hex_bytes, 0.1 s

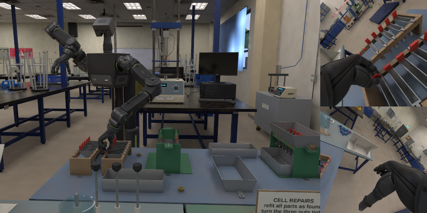R -584 66 1532, 0 100 0, -54 0 -84, 81, tips 13 -10 103, 18 89 104, 3 90 105, -11 90 102, -24 88 86. L -272 451 1264, 14 99 0, 99 -14 -3, 8, tips 13 -29 105, 20 -49 106, 5 -50 105, -8 -34 55, -18 -33 50. Base. Camera 562, 0 17 99, 100 -1 0

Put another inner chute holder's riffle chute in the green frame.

800800800800800800000800800800800800800800800800800800800800800800800800800800800800FFF8007EE800800817801800811800800800800800800800800800800
